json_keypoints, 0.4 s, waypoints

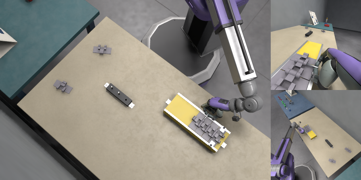R 333 601 40, 47 17 -86, 34 -94 0, 0, tips 18 37 104, 19 55 104, 7 35 81, -8 30 74, -17 31 66. Base. Camera 801 751 1426, -16 -29 -95, -88 47 1
{"arm": {"points": [276.2, 581.0, 143.5, 329.8, 610.6, 39.8, 336.5, 591.7, 39.8], "thumb": [17.6, 36.8, 103.7], "index": [19.2, 55.4, 103.6], "middle": [6.6, 34.6, 81.4], "ring": [-8.1, 30.2, 73.6], "little": [-17.5, 31.4, 66.0]}, "base": [0.0, 0.0, 0.000]}

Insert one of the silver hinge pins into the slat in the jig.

{"arm": {"points": [278.9, 582.7, 143.5, 332.4, 612.5, 39.9, 339.3, 593.2, 39.9], "thumb": [17.5, 37.5, 103.1], "index": [19.1, 53.6, 102.7], "middle": [6.5, 34.4, 81.1], "ring": [-8.2, 30.3, 73.1], "little": [-17.2, 31.4, 67.1]}, "base": [0.1, -0.2, 0.000]}
